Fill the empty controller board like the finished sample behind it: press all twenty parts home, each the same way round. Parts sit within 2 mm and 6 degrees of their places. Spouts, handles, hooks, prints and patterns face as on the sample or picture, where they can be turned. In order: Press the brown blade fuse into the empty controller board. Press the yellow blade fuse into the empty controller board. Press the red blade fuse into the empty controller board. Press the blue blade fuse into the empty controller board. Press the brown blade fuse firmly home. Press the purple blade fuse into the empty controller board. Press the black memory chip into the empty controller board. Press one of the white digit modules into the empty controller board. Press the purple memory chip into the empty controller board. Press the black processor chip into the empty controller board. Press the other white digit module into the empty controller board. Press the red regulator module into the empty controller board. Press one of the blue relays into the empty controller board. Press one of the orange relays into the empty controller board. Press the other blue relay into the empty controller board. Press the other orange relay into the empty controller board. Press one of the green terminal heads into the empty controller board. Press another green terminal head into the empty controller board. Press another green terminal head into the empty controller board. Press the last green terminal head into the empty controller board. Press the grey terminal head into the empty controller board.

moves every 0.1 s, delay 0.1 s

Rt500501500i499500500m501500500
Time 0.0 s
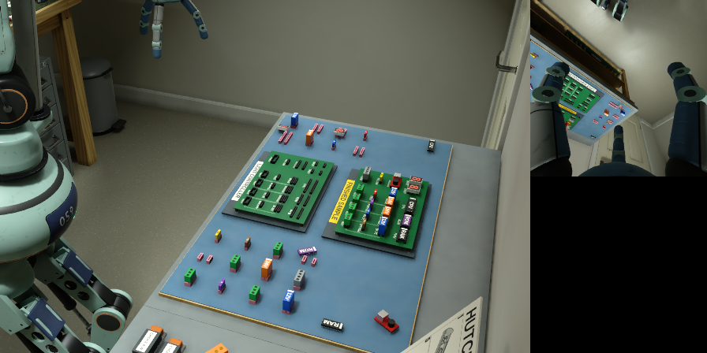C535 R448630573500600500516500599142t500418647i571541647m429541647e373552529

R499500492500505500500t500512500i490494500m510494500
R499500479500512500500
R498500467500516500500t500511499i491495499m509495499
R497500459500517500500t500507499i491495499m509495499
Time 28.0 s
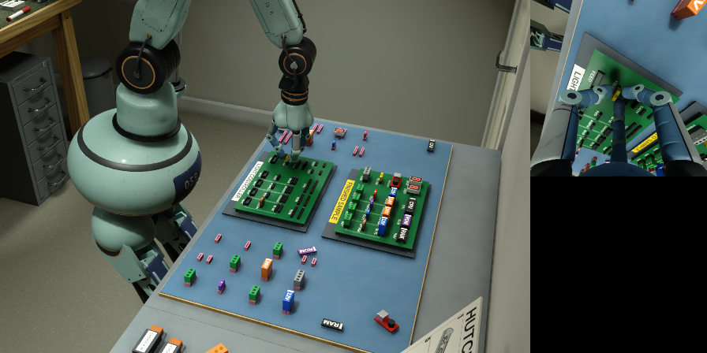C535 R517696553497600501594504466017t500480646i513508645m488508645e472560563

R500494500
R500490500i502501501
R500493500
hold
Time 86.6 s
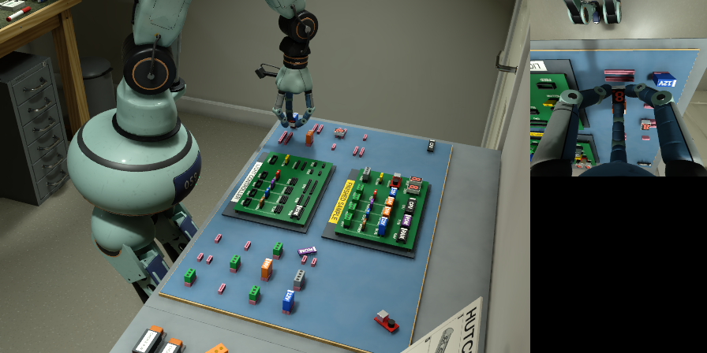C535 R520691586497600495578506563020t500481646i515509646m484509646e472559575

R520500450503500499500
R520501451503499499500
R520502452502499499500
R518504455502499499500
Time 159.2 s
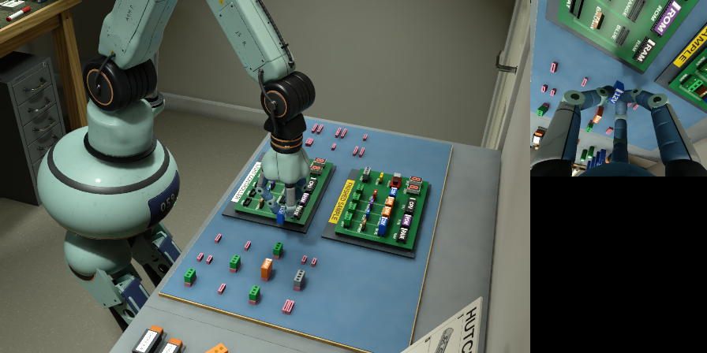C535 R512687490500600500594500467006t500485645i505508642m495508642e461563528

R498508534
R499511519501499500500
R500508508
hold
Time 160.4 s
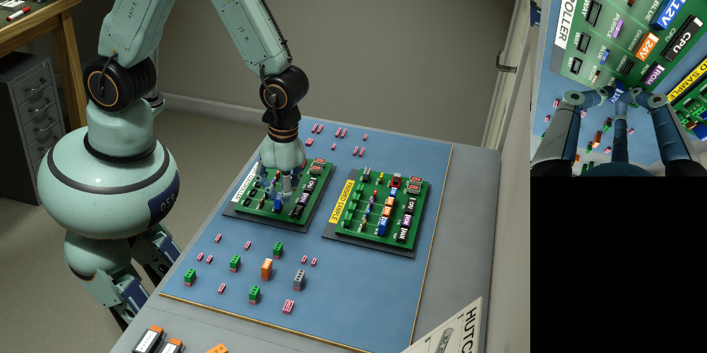C535 R511693506500600500594500466006t500485645i505508642m495508642e462562532

R500508500
R500509500t500534475
R500512500
R500514500
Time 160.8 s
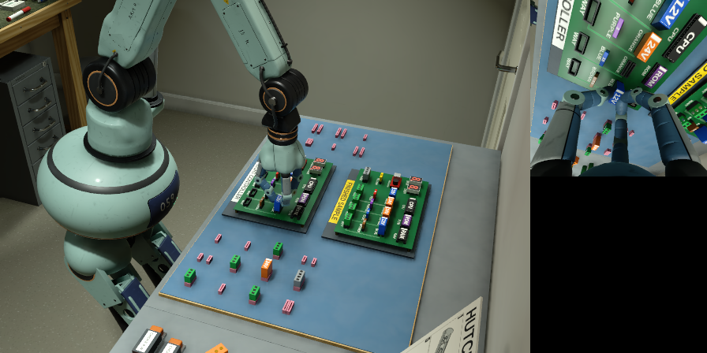C535 R511694506500600500594500466006t500486644i505508642m496508642e463563532

R500514500m530477467
hold
hold
R501504500t500518490i482486486m517486486
R501497500t500499500i499500500m501500500
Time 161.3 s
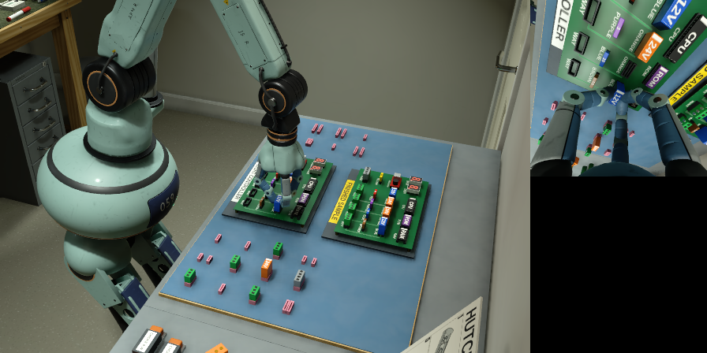C535 R510694506500600500594500466006t500486644i505508642m496509641e463563532

R501497500t500498500i501501500m499501500
Rt500497500i503502500m498502500
R500498500t500499499
hold
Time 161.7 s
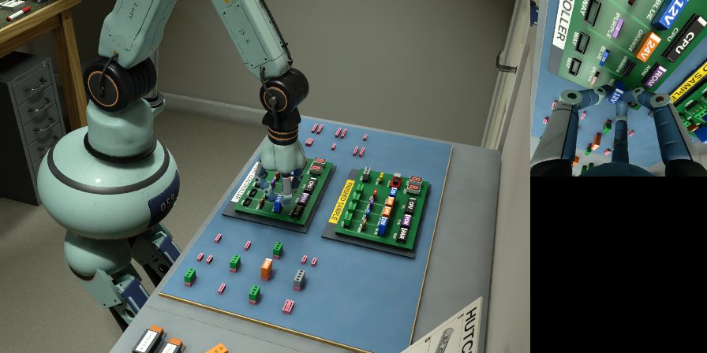C535 R511693506500600500594500466013t500482645i508510643m493510642e463563532

hold
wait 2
R500496500
R500492498t500499500m499501500
R499486489
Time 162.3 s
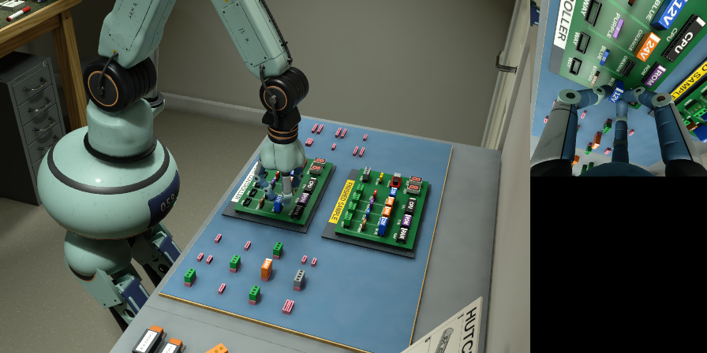C535 R511692506500600500594500466014t500482644i508510643m493510642e462562532

R497483478t500498501i506501502m493501502
R495488465t500497502i509501503m491501503
R494496456t500497502i509501503m490501503
R494500453t500497501i507501502m493501502
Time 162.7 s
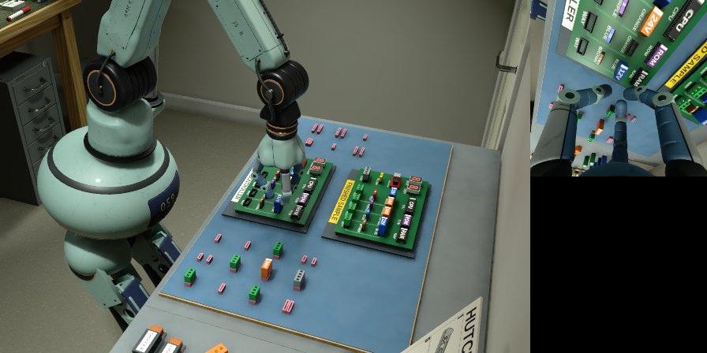C535 R509686497500600500594500466020t500480645i513511644m488511644e459561531

R493501452
R493500453m497500501
R494501454
R494504456
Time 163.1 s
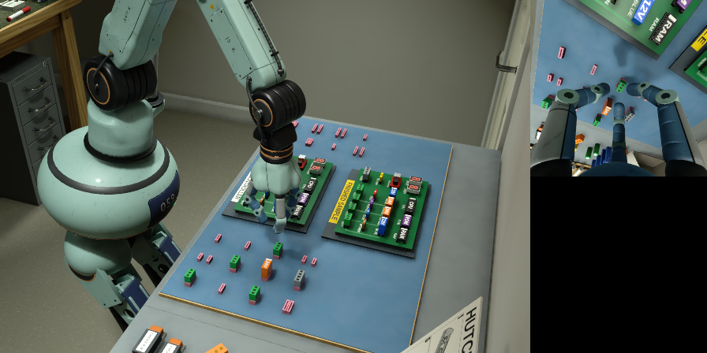C535 R506686476500600501594500466029t500477646i519511646m481512646e461565522

R494508461
R497513475
R499515490
R500510498
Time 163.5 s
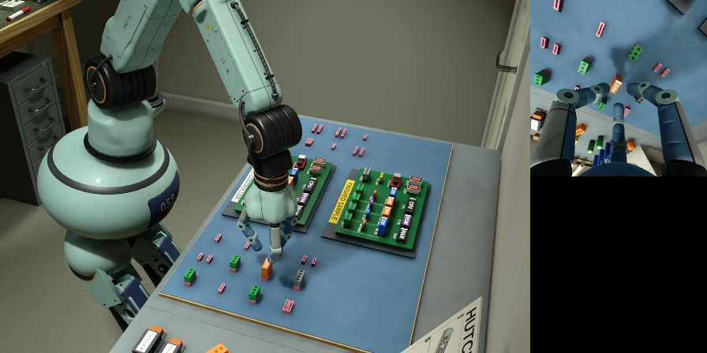C535 R504690460500600501594501466030t500477646i519512646m480512646e463570512

hold
hold
hold
R500505500500501500500
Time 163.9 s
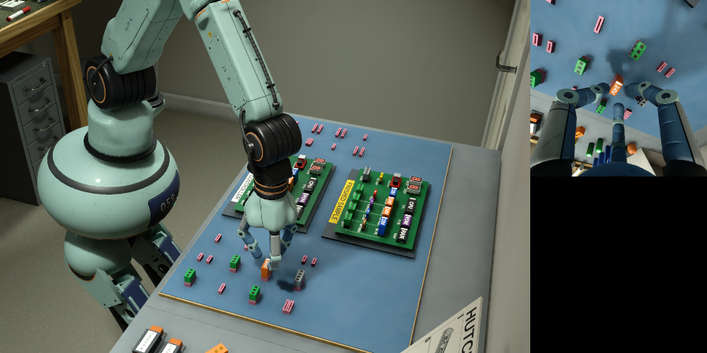C535 R504692460500600500594500466030t500477646i519512646m480512646e464571511

R500509500
R500510500
R500509500t500504500i497498500m503498500
R500507501
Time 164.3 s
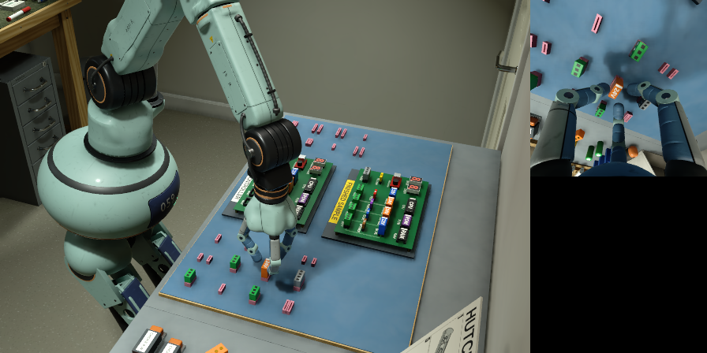C535 R504695460500600500594500465030t500477646i519512646m480512646e465573510

R500504500t500504500m504498500
Rt500504500i497498500m504498500
Rt500504500i497498500m504498500
R500500500t500504500i497498500m504498500
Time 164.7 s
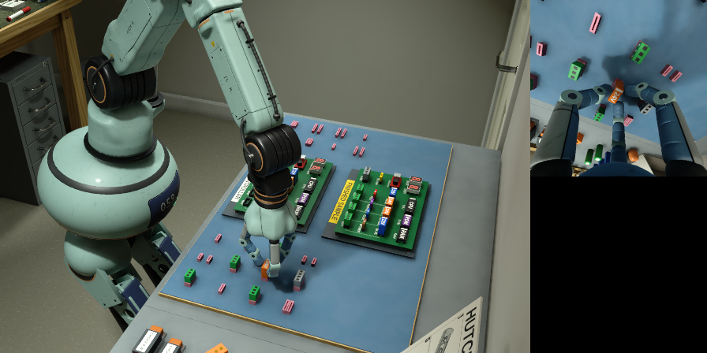C535 R504697460500600500594500465022t500481646i516510646m483510646e466573509

Rt500501500i501500500m500499500
Rt500514493i483490490m517490490
Rt500527483i468481474m532481474
R500499500t500536473i460476460m539476460
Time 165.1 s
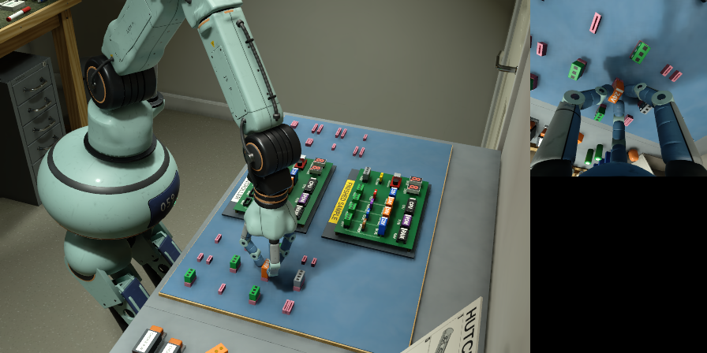C535 R504697460500600500594500465017t500483647i514509646m487508646e466573509

R500495500t500536472i470478468m529478468
R500489500t500536473i469478466m531478465
R500476501t500535474
R501464504m531477466
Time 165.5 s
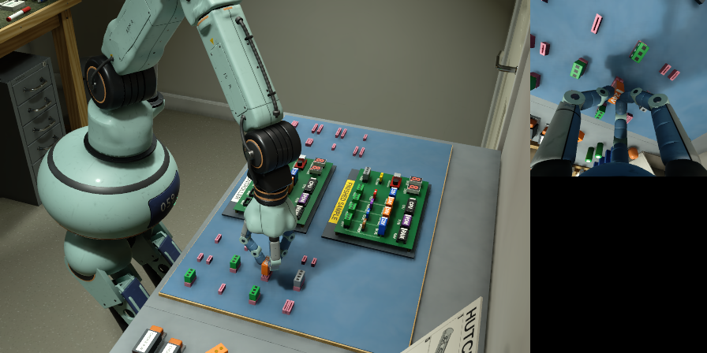C535 R504695460500600500594500465006t500485645i505508642m495508642e465572510

R502460513
R504464524500499500500
R506478537
R508493546
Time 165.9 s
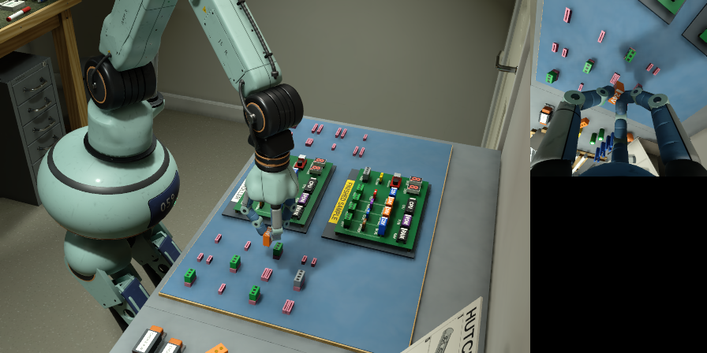C535 R505679465500600500594500466006t500485645i505508642m495508642e459565519

R509500550
R509500550
R509500550
R508500549500499500500
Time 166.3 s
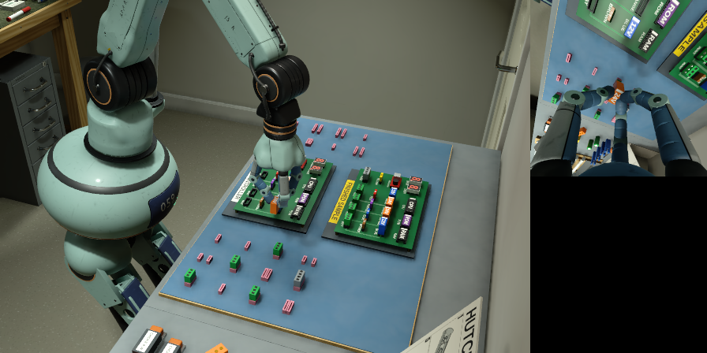C535 R509677486500600500594500466006t500485645i505508642m495508642e456560530

R508500550
R508503548
R507517538
R505529526
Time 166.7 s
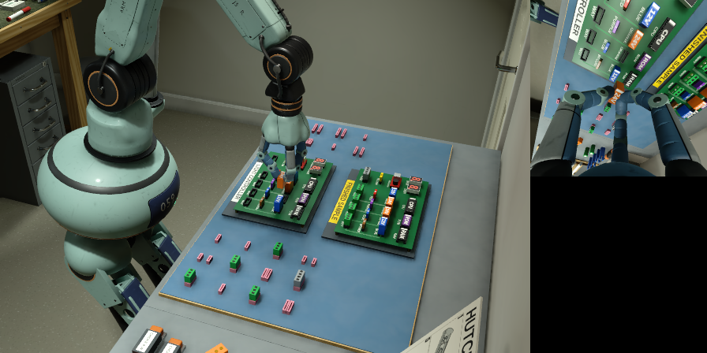C535 R512678508500600499594500467006t500485645i505508642m495508642e453558538

R503530513
R501523504
R500513500
hold
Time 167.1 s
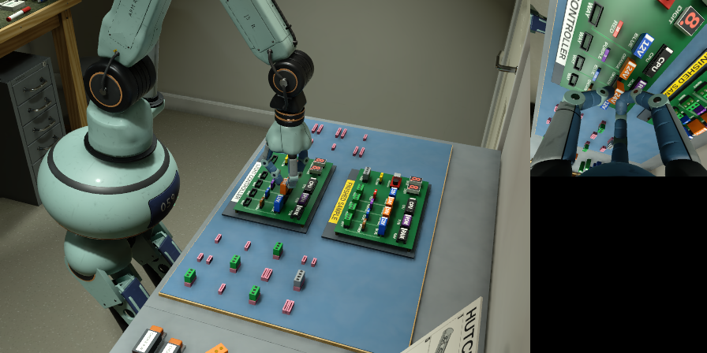C535 R514689515500600499594500467006t500485645i505508642m495508642e461561536

hold
hold
R500501500500499500500
R500502501
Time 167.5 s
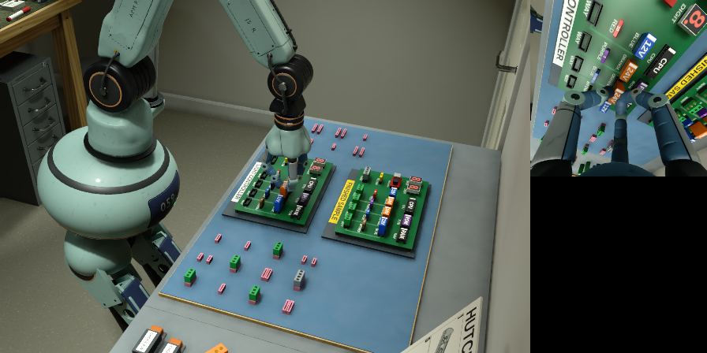C535 R514691515500600500594500467006t500485645i505508642m495508642e461561536

R500504501
R500505500
R500506500
R500507500
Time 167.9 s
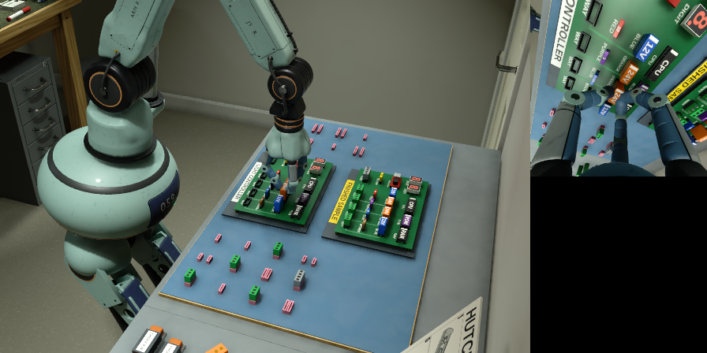C535 R514692515500600500595500468006t500485645i505508642m495508642e462562536

R500508500
R500509500
R500512500t500534475
R500514500i470477467
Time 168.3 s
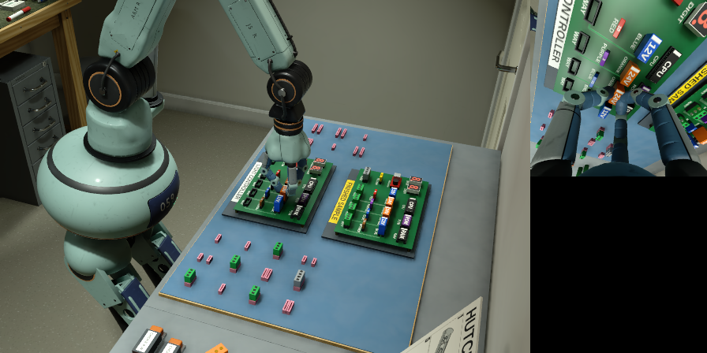C535 R514694515500600499595500468006t500486645i505508641m495508642e464562535

R501514500
hold
R501513500
hold
R501512500t500526483i476482477m525481476
R501504500t500510496i491493494m510493494
R501497500t500499500i501500500m499500500
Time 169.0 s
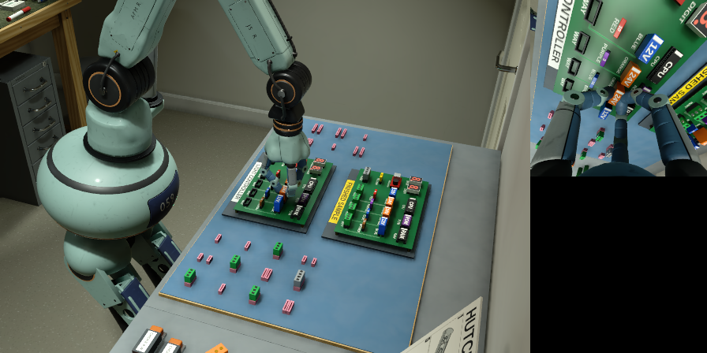C535 R514694515500600499595500468006t500486644i504508641m495508642e464563535

R501497500t500497500i502501500m498501500
Rt500497499i502502500m498502500
R500499500t500499499
R500499500
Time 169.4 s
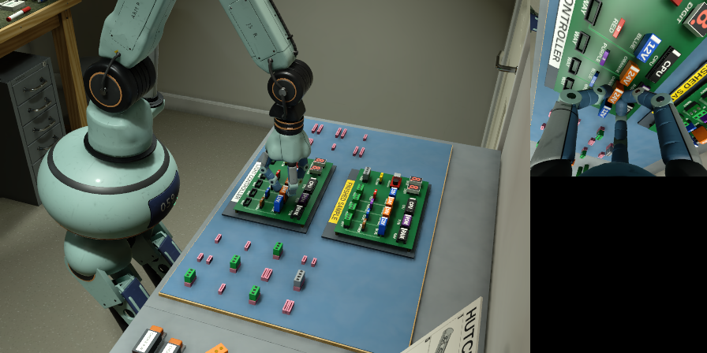C535 R514693515500600500595500468013t500481645i507510642m492510643e463562535

hold
hold
hold
R500496500
R500491498t500499500i501500500m499500500
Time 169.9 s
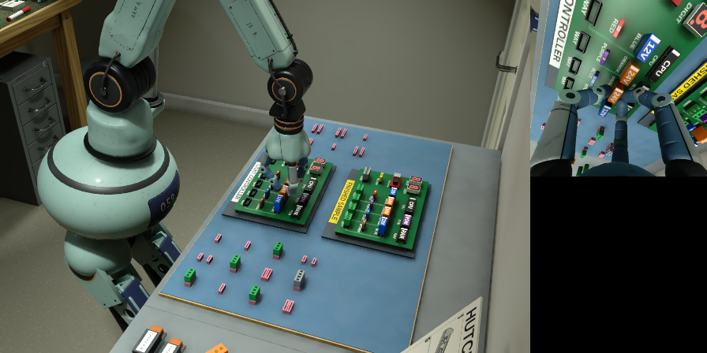C535 R514693515500600500595500468014t500481645i508511642m492510643e463562535

R499485486i503501500m496501500
R497481472t500498501i507501502m492501502
R496486460501501500500t500497501i509501503m491501503
R495493452t500497502i508501504m492501503
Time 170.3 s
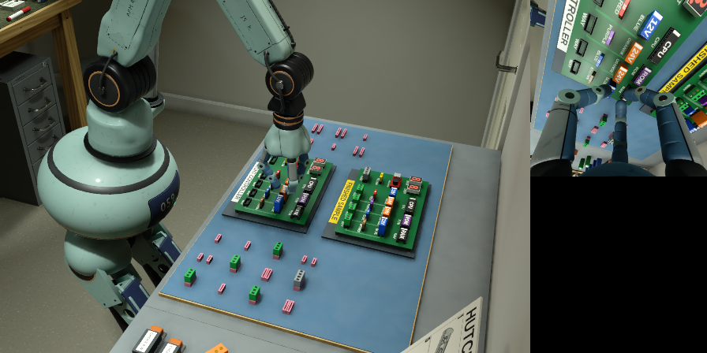C535 R513686507500600500595500467020t500480645i512511643m487511644e459560535

R495499449i506500503
R495503448499501500500m497500501
R495510452t500499500i502500501m498500501
R496517457
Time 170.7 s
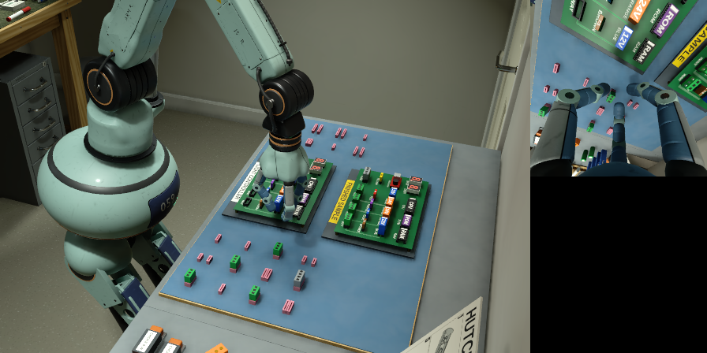C535 R511686485500600501594500466029t500477647i519511646m481512646e461563527

R498521473
R499520489i501500500
R500512498
hold
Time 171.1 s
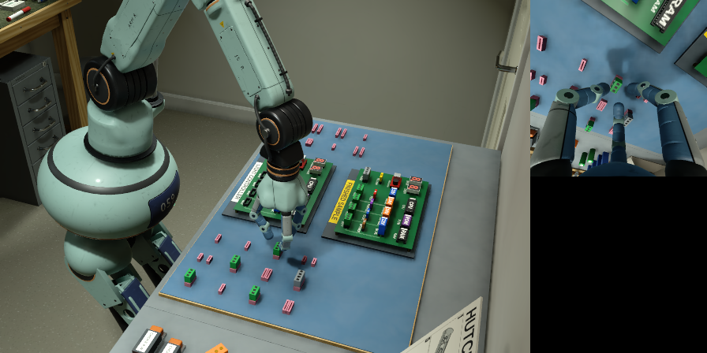C535 R510694475500600500594500466030t500477646i520511647m480512647e466569518

hold
hold
R500504500500501500500
R500509500
R500510500
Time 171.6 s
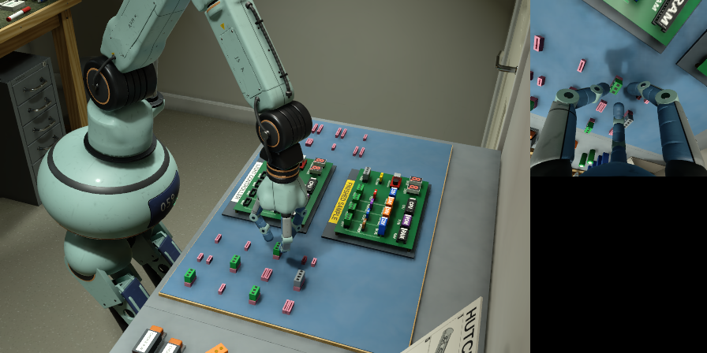C535 R510695475500600500594500465030t500477646i520511647m480512647e466569518

R500509500t500505500i495497500m504497500
R500506501
R500504501t500505500i495497500m505497500
R500502500t500505500i495497500m505497500
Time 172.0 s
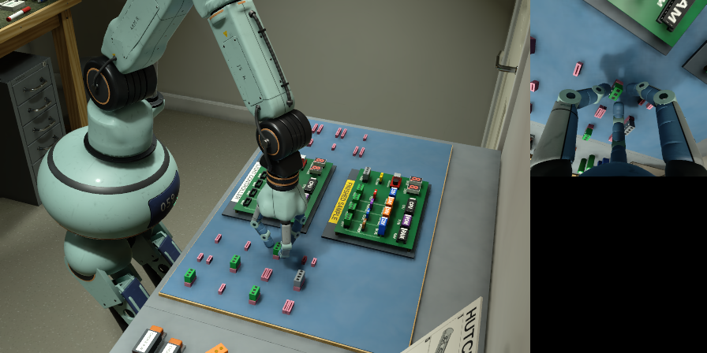C535 R510699475500600500594500465024t500480647i517510647m482510647e468571516

Rt500505500i495497500m505497500
Rt500499500i495497500m501500500
Rt500508496i490494494m510494494
Rt500522487i473484479m527484480
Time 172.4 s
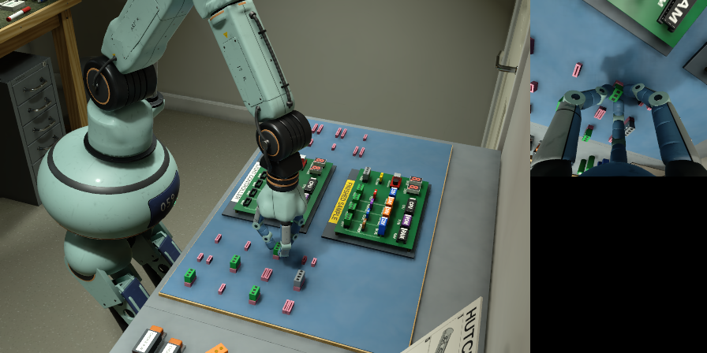C535 R510699475500600500594500465017t500482647i514508648m486508648e468571516

Rt500534477i463479464m537478465
R500499500t500529482i473481475m524483479
R500494500t500528483i475482477m524483478
R500488501i475482476m524482477
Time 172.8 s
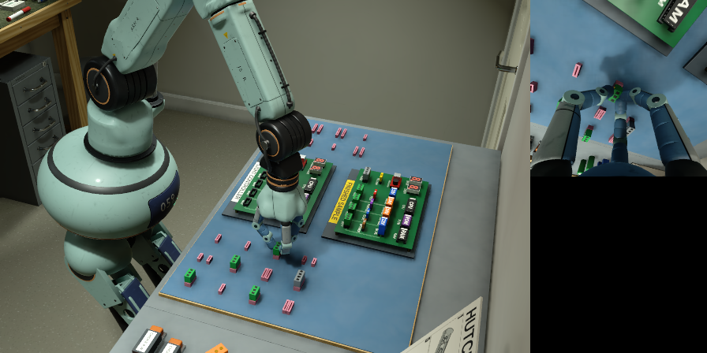C535 R510699475500600500594500465006t500484646i505507643m495507643e468571516

R499478507t500528482i474481475m525482476
R497470516499499500500t500529482i473481474m525481476
R494473529t500529481i473480473m526481475
R493480539500499500500t500530480i472480472m527480473
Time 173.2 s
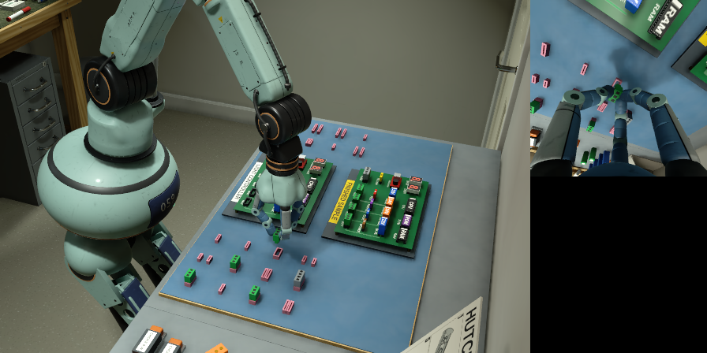C535 R509691478500600499594499465006t500484646i505507643m495507643e463566521

R492487545500499500500i471480471
R491493547t500533477i469478466m530478468
R491497548500499501500t500535474i467477462m532477464
R491500548
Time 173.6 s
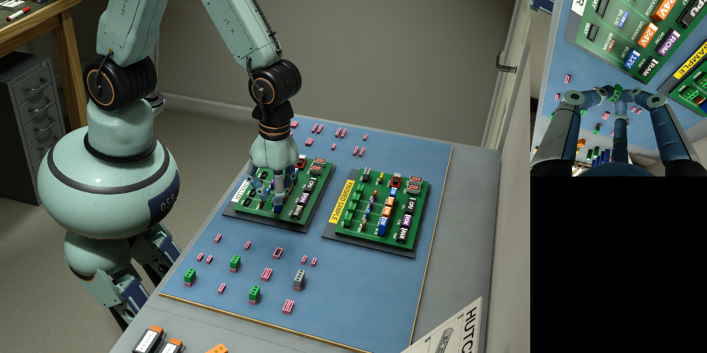C535 R506684497501600498594499467006t500484646i505507643m495507643e455559533

R492502548500498500500
R492504547
R492508544
R492512540501499500500
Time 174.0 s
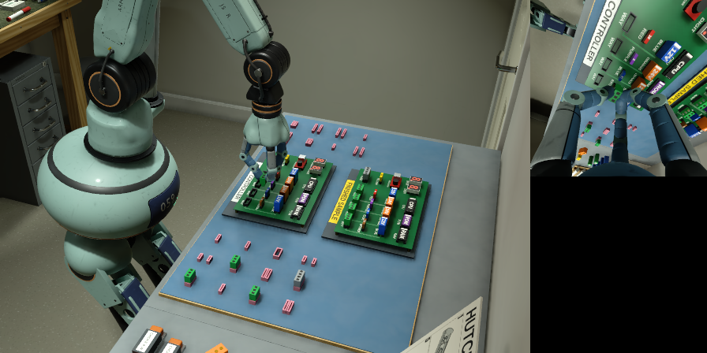C535 R502685518500600497595499469006t500485645i505507643m496507643e449556541

R495515526
R498516511
R500511503
hold
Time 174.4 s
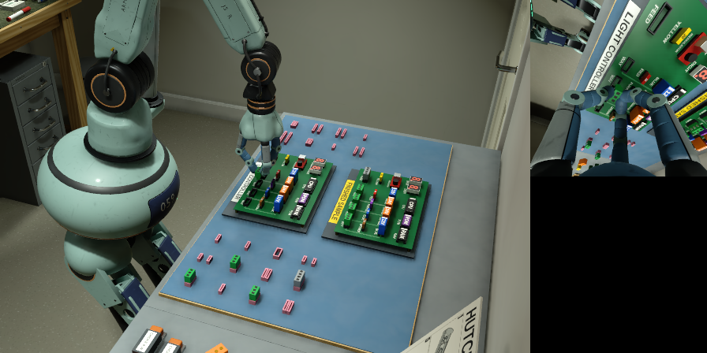C535 R500691530500600498595499470006t500485645i505507643m496507643e451556542

hold
hold
R500501500500502500500
R499502501500504500500
